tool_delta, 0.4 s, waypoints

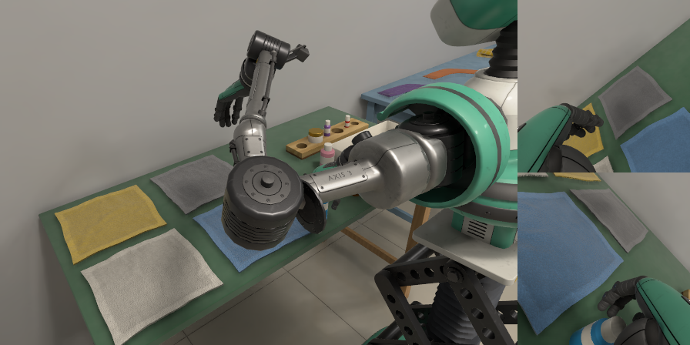R 154 631 854, 0 100 0, -80 0 61, 58, tips 15 10 124, 24 83 125, 6 83 125, -10 40 66, -21 39 59. L -43 363 781, 0 100 0, 62 0 -79, 96, tips 15 12 123, 21 -106 124, 4 -106 125, -13 -107 122, -28 -104 102. Base. Camera 694, -2 53 85, 100 4 0

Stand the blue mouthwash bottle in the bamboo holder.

R498500500500500500489t500506500i500495500m500495500r500501499l500500500 L500500500 B500500500
